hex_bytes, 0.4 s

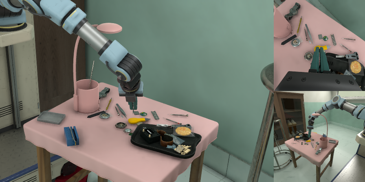R 18 752 1354, 10 85 51, 99 -7 -8, 3. Camera 825, 2 45 89, 100 -4 0

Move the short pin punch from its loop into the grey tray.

7F43987668C379560CFFF
